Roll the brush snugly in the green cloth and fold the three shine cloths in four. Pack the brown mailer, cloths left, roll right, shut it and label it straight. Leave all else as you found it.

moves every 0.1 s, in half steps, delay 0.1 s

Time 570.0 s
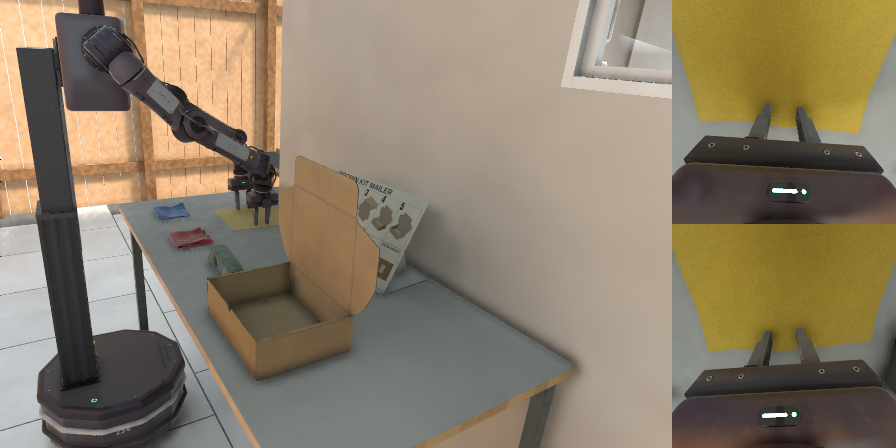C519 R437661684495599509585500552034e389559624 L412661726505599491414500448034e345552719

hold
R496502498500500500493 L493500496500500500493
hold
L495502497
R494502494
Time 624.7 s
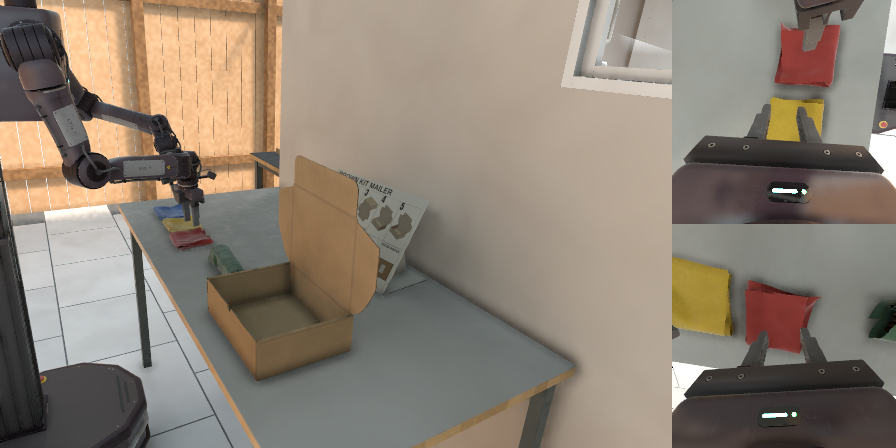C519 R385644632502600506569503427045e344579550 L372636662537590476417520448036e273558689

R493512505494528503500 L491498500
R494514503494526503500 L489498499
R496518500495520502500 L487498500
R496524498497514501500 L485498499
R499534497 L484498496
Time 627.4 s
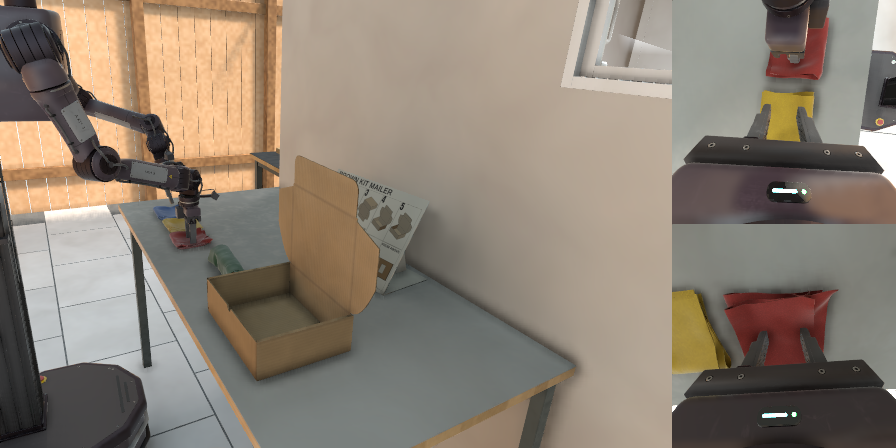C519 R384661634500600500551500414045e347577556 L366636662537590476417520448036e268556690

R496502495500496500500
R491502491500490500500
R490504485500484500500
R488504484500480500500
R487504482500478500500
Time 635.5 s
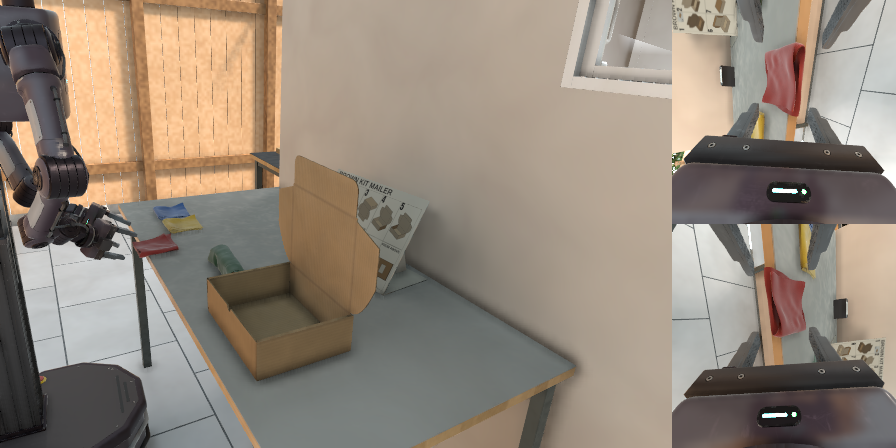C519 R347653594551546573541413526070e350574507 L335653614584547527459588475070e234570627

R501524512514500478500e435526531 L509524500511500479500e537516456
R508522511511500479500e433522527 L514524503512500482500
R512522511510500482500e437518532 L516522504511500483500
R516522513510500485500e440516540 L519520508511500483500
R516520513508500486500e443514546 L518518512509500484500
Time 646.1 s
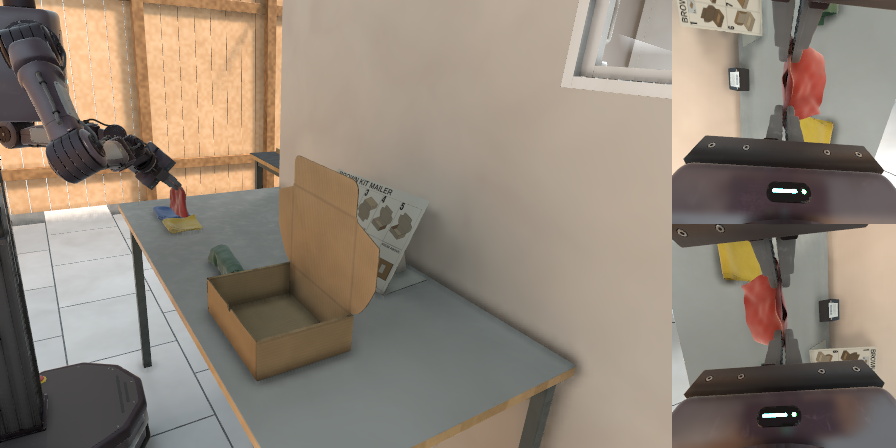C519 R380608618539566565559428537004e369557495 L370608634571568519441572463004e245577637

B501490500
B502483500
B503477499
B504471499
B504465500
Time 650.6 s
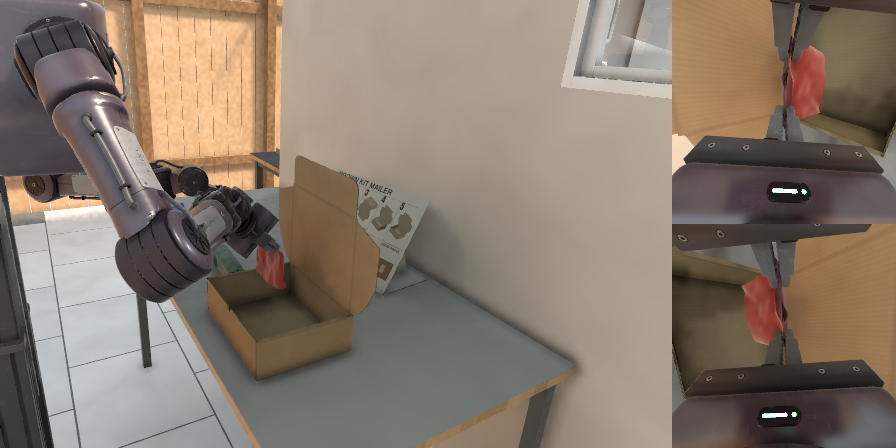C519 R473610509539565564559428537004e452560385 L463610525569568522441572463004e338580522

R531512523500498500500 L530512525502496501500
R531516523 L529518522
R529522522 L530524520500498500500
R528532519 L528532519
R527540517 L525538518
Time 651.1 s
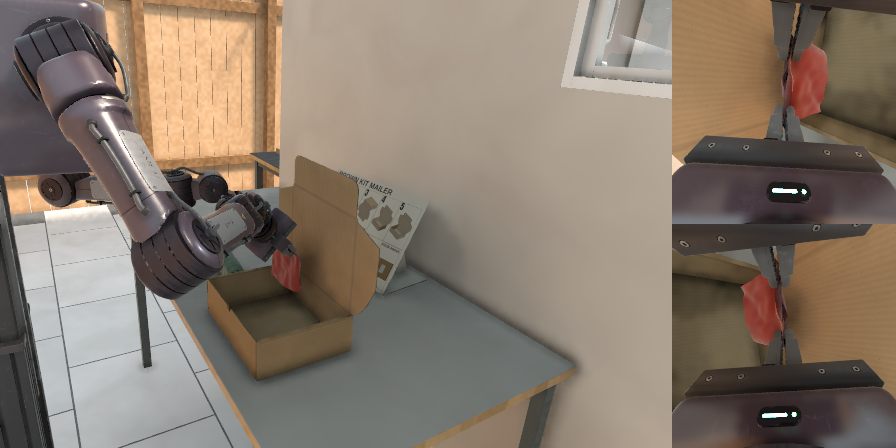C519 R482616516539566565559428538004e454562392 L472616532568569524441572462004e346582521

R520542513 L519542515e519504490
R513542509 L515542510e517502489
R508540506 L508540506
R504538505 L503536504
R499534502 L501534503
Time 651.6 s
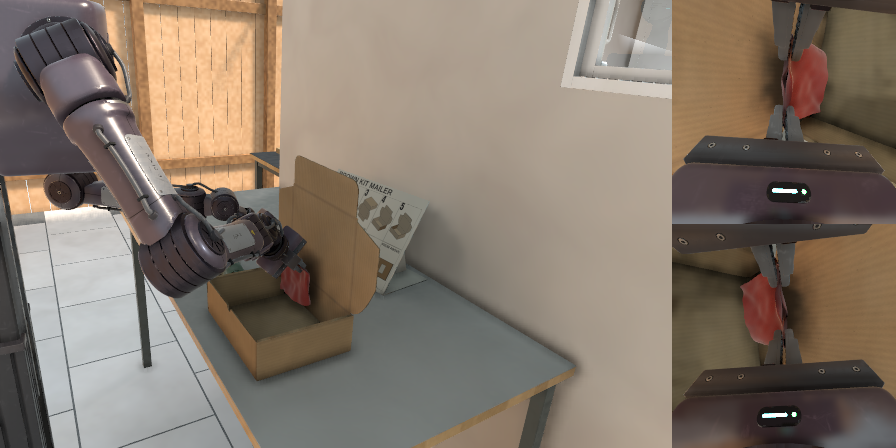C519 R487628518539565565559428537004e453565397 L476628534568569524441572462004e349582520

R498528499 L499528502
R498516499 L498516499
L498504499
hold
hold
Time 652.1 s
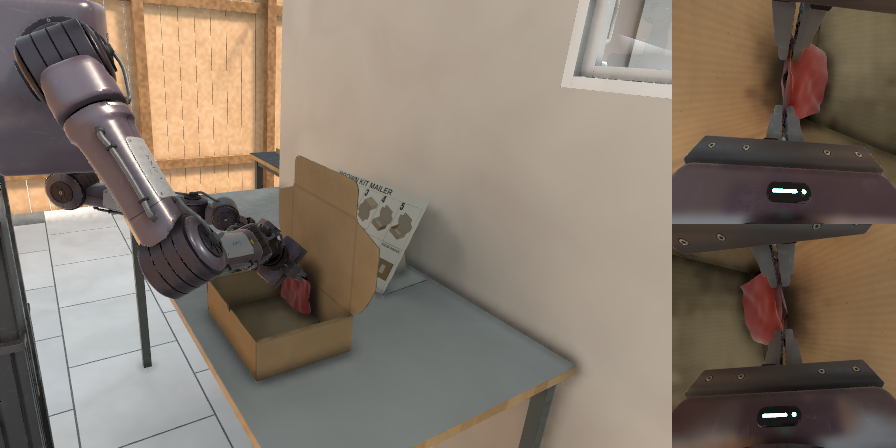C519 R487632518539565565559428537004e452566398 L477632534568569524441572462004e350582520

hold
hold
hold
R498498499 L496498498
hold
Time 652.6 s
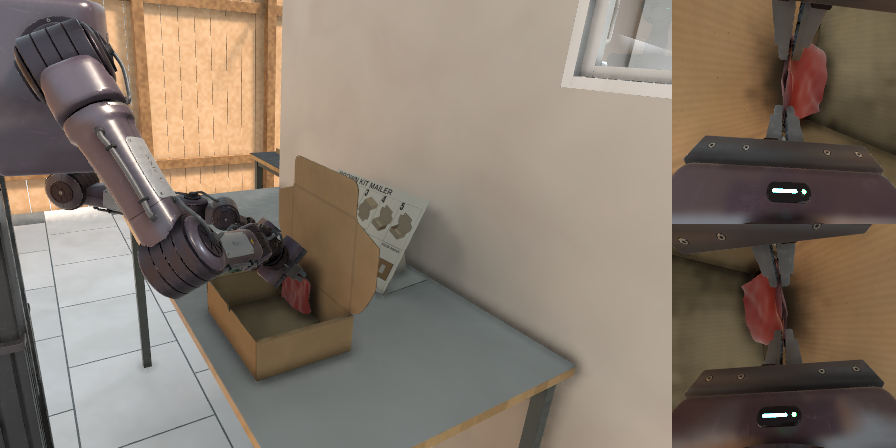C519 R487632518539565565559428537004e452566398 L477632534568569524441572462004e350582520

L497498501
L497498501
hold
hold
hold
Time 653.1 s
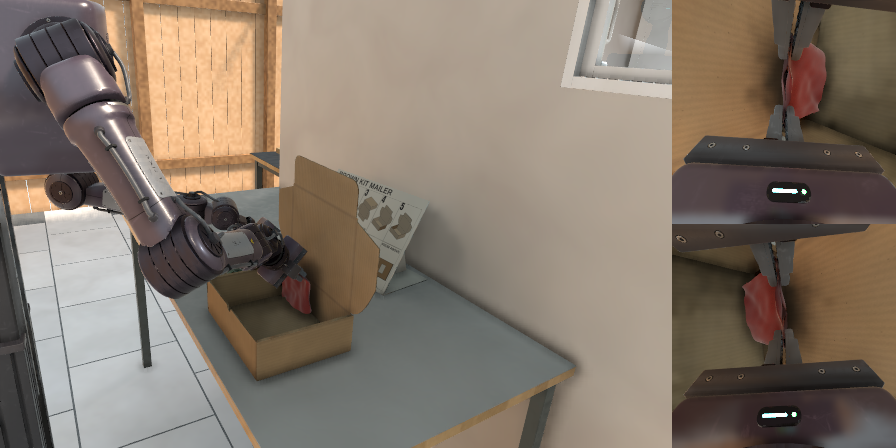C519 R487632518539565565559428537004e452566398 L476632534568569524441572462004e350582520

R493502496499500502500 L495502497499500502500
R489508494498500504500 L489508494
R486512493498500504500 L487512491498500504500
R484514492498500504500 L487514491498500504500
R484514492497500505500 L485514490497500505500
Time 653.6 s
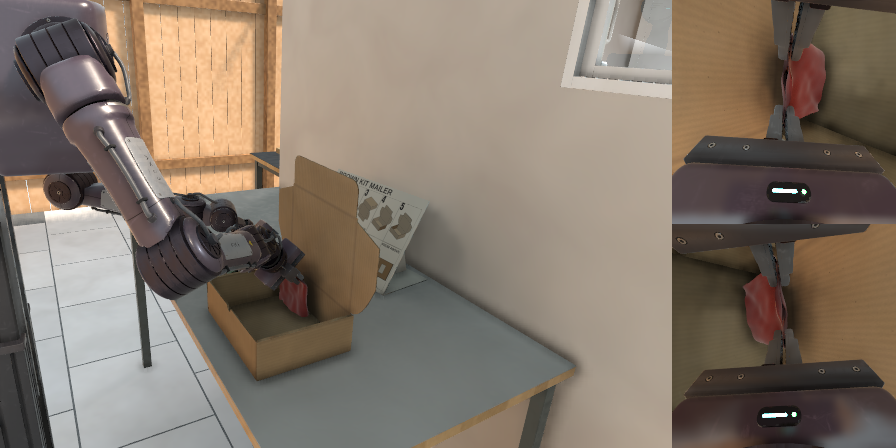C519 R485634517537567564561430538004e451567397 L474634533567570524440570461004e349582519

R483514489497500505500 L482514491497500505500
R481514488496500507500 L481514490496500507500
R477516488495500509500 L479516489495502509500
R477516488493500510500 L480516487494500511500
R478518486492500511500 L477518488492500511500
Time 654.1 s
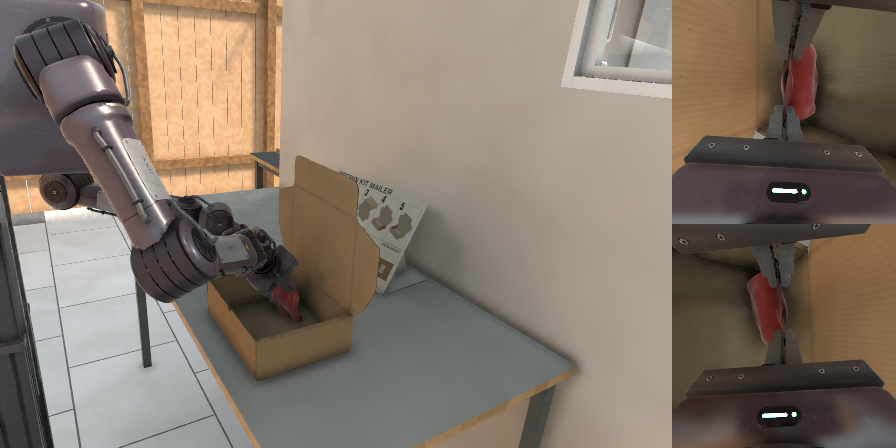C519 R480639514532572561565437541004e450567396 L470639530561576520435564459004e347582518

R479520489491500513500 L478520486491500513500
R479522489490500515500 L480522487490500515500
R481520490490500515500 L481522490490500515500
R483520489490498515500 L481520490490500515500
R485520490492498516500 L481520490492500516500
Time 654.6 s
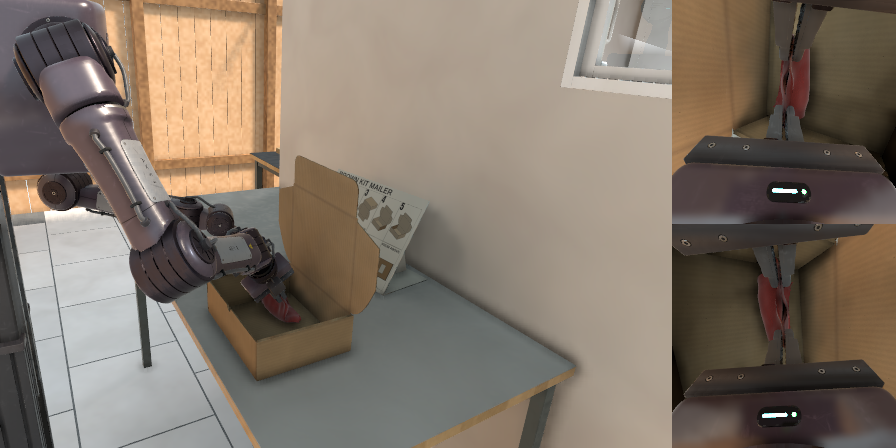C519 R475645511521581554573450546004e450568398 L464645527550585513427550454004e348582516

R484518492493500514500 L484518492493500514500
R486516493491500513500 L488516493492500511500
R486514493492500511500 L488514493492500511500
R489512494493500510500 L489512494492500511500
R489512494494500508500 L492510494495500509500
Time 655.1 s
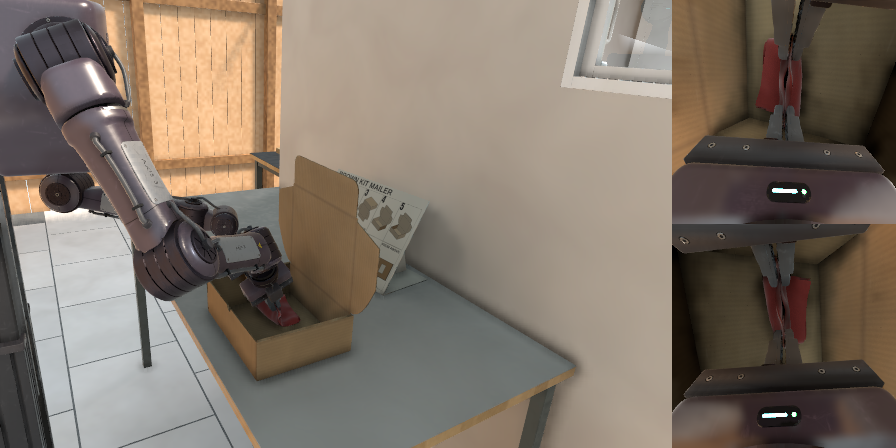C519 R471650508511587548578462550004e449569401 L461649525540592506422537450004e351582513

R493506496497500505500 L493506496497500505500
hold
hold
hold
R495496497499500502500 L495498497
R491496495496500503500 L491496495499500502500
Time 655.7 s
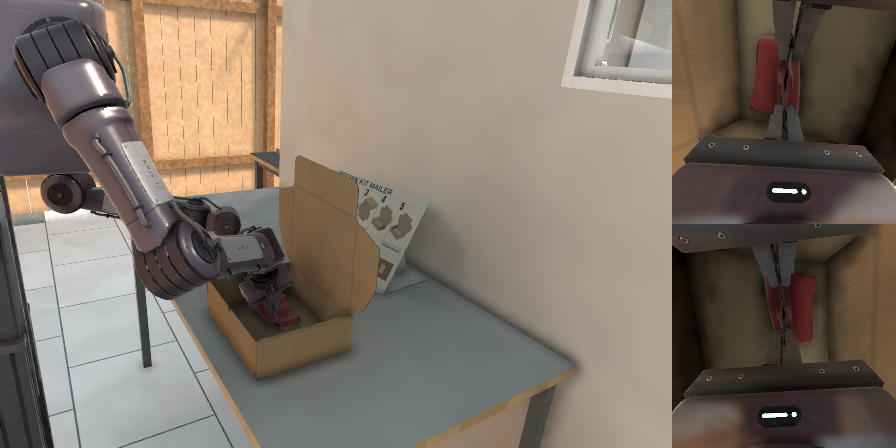C519 R471650508509588547579465550004e449569402 L461650524538593505421535450004e351582513

R488496493495500504500 L488494493497500505500
R486494493497500505500 L484494492497500505500
R486494493497500505500 L486496493496500503500
R486496493 L488496493496500503500
R491496495497500501500
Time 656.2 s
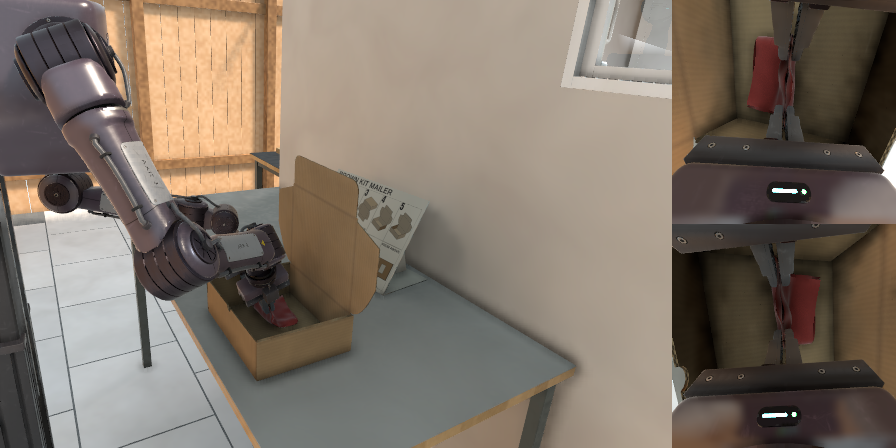C519 R468649506505589544581470551004e449569401 L458649522535594503420531449004e350582511

L496498498
hold
hold
R496500500498500504500 L496500498498500504500
R495502497496500507500 L495502497496498507500
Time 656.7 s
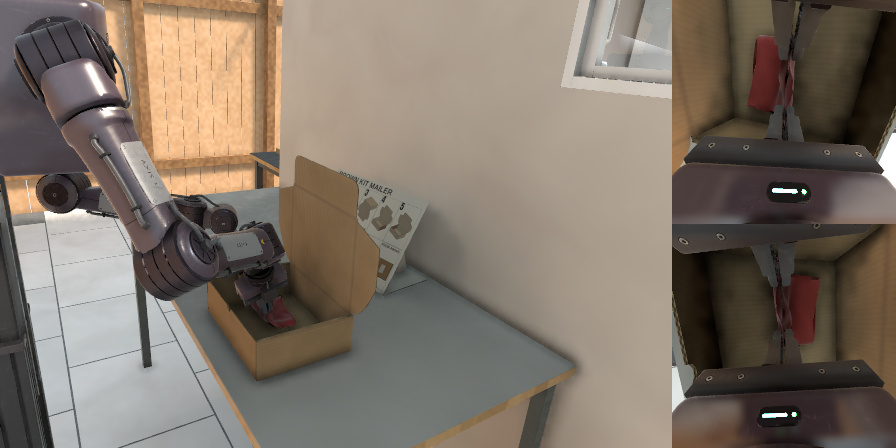C519 R467649506505590543581471551004e449569402 L457649522534594502419530449004e350582511

R493504496495500509500 L493502496494498511500
R492504498494500511500 L491504495494500511500
R490506497494500511500 L489506494493500510500
R489506494494500511500 L489506494493500510500
R489506494495500509500 L491506495494500511500
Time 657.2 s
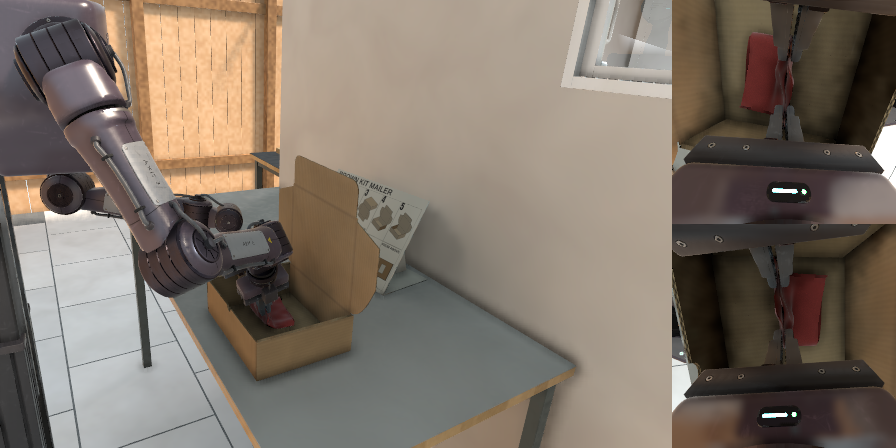C519 R465651505497592539583481552004e450570405 L455651521525597497417519447004e353582509

R491504495494500508500 L491506495495500509500
hold
hold
hold
hold
R494500499500500500510 L495498497499500502510
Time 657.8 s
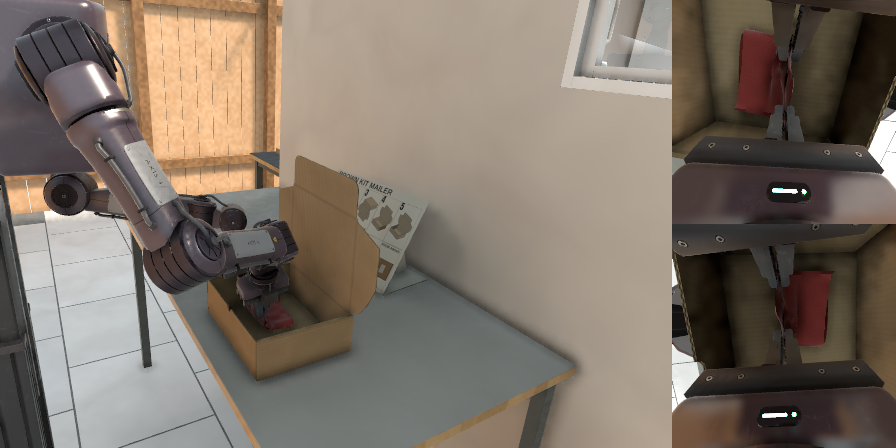C519 R464652504493593536584486553004e450570407 L454652520520598494417514447004e355582508

R493500496500500500512 L493500496499500502512
R491500495499500502500 L492500498
R491498495499500502520 L492498498499500502520
R491498495 L492498498
R493498496499500502500 L493498496
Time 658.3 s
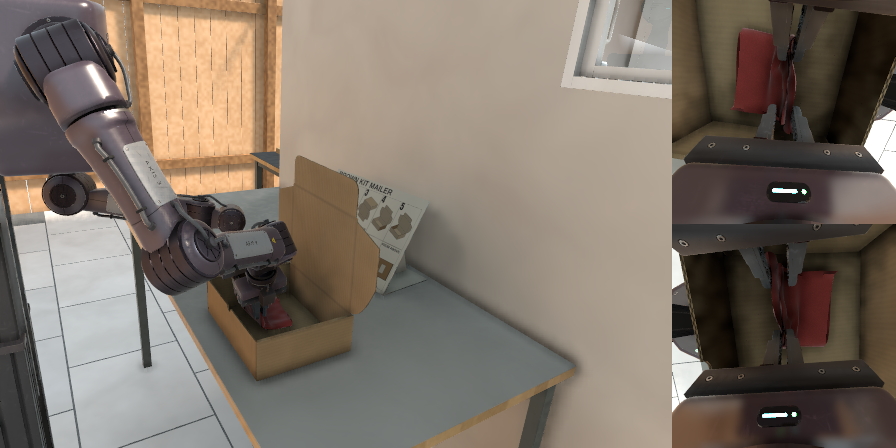C519 R463652503492593536584487553021e449570406 L453652519519598494416512447024e354582508

hold
hold
hold
R486498493 L486498493497502501500
R476498485499500502503e500498487 L475498487497502501503
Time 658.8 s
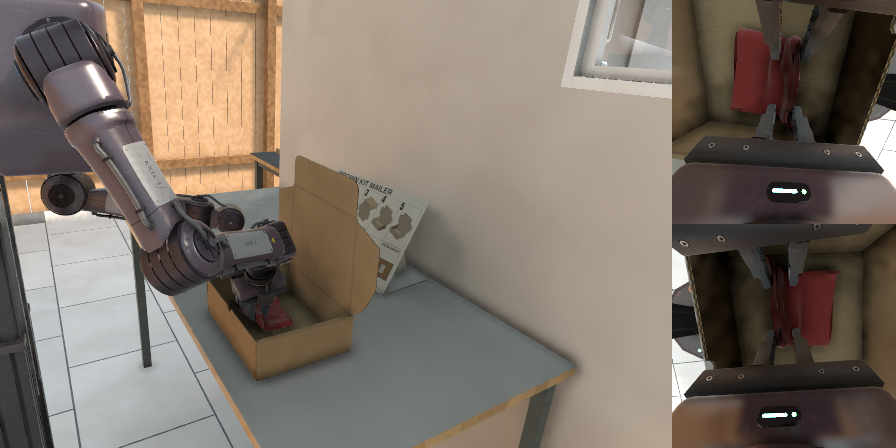C519 R461652502491593535584488553024e449570406 L451652518518598493416511447024e353582507

R474496482 L473496483499500502500
R478492486498500499500 L478492486500500500500
R484482492503500495500 L486482493502500496500
R493468496506500489500 L493468496505500491500
R495460497507500488500 L494458499507500488500e470496509
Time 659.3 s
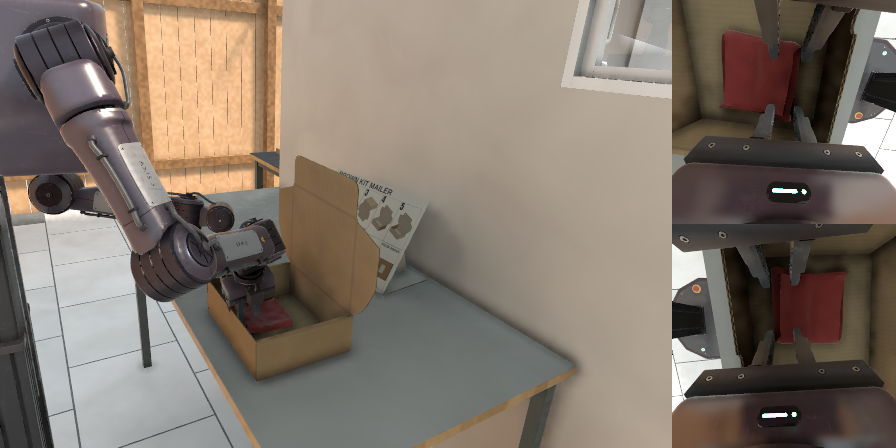C519 R457648499494593537583485553027e448569399 L447648515521598494416514447027e346581508

R496454500508500489500 L496454500507500486500e472496515
R499452497509500487500 L496454503509500487503e474498524
R504452497509500487503 L497454505509500487500e474498532
R505454496509500487500 L498454508507500486500
R507454495508500484505 L497454510508500484503
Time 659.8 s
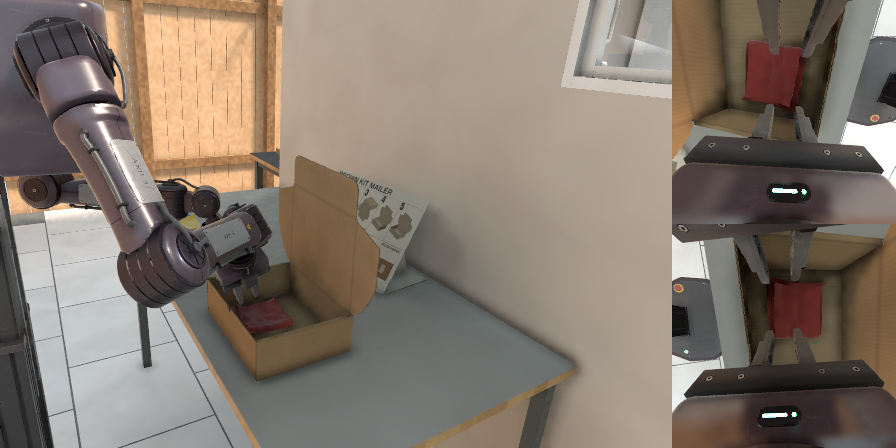C519 R458635498505590544581470551027e448566390 L446635516533594501419529449030e338580515

R506454492508500484500 L494454511510500485500
R506456489510500485500 L492454511509500487500
R506458489509500487500 L491458513507500486500
R507460488507500488500 L491462513507500488500
R506464485506500489500 L490464515507500490500
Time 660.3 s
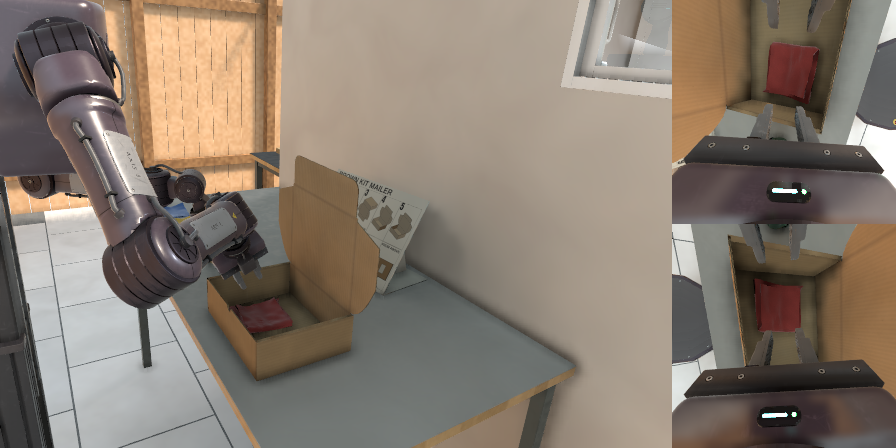C519 R460623496517584551576456548032e449560381 L445623520545589509424544452031e331577527

R507470483506500492503 L487468516506500492503
R508472481505500494500 L484472517504500493500
R507472479504500493504 L483474516504500493504
R506476480504500493500 L484476514504500493500
R504480484 L486480513503500495500
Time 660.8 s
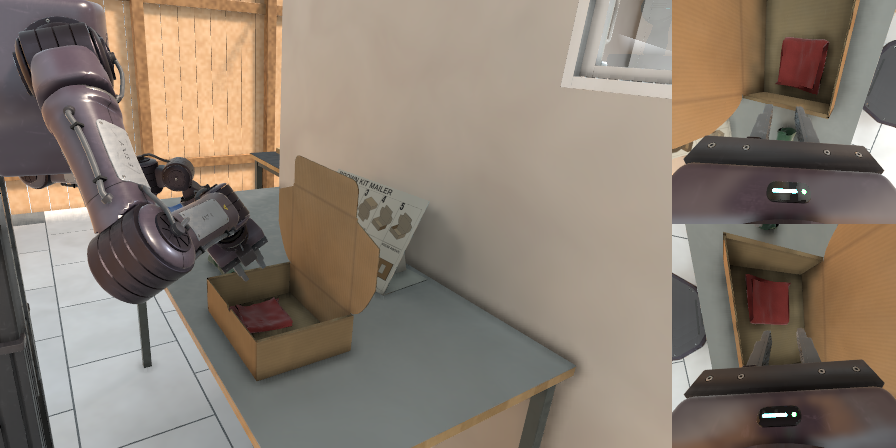C519 R462616490523581555573449546036e449554373 L441616524552585513427551454035e325574533

R501488489501500498500 L491488509
hold
hold
L498500499
hold
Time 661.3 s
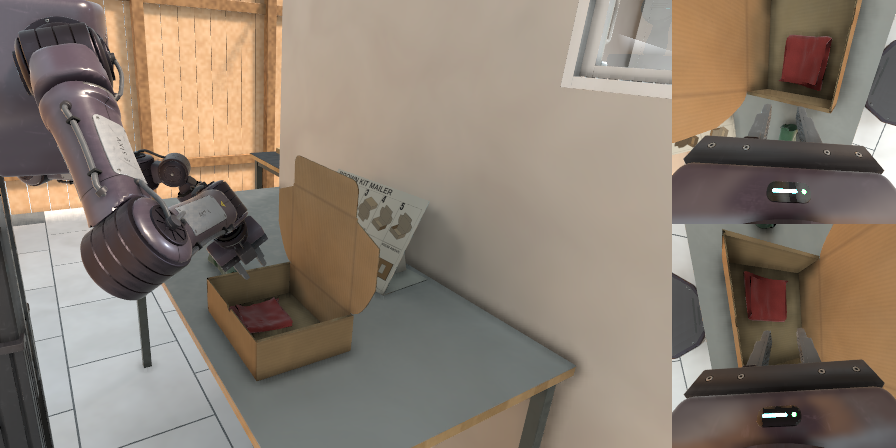C519 R463614489523580555572448546036e449552372 L440614525552584513428552454035e324573534

hold
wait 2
B500503500
B499508500
B498514500
B498520500
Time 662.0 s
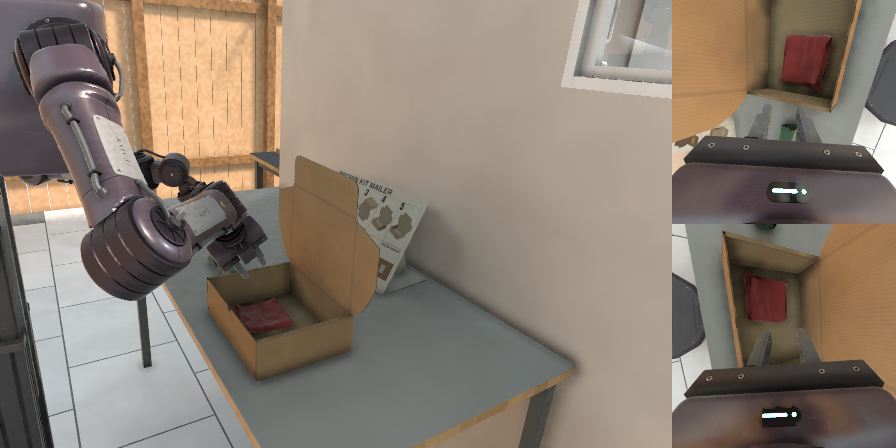C519 R462614490523580555572448545036e447552374 L439614526552584513428552454035e322573536

B497526500
B496531500
B496536500
B496541501
B495545501
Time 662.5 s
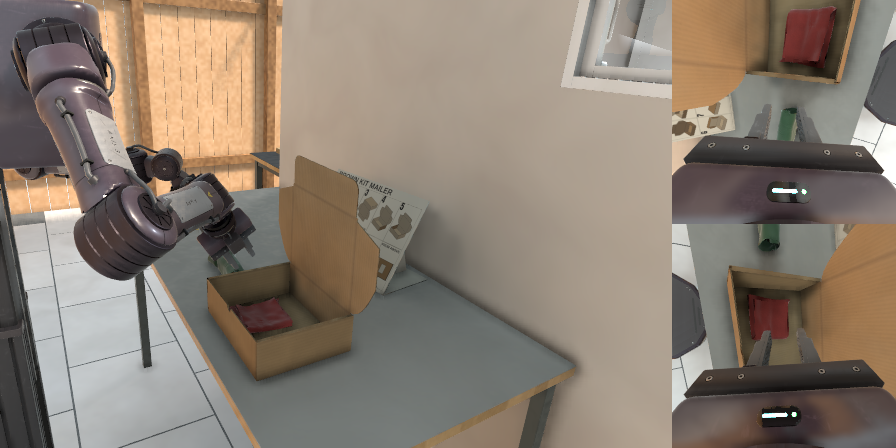C519 R452614504523580555572448546036e437552390 L430614541552584513428552454035e312573551

B494549500
B494553500
B494557500
B493560501
B493562500
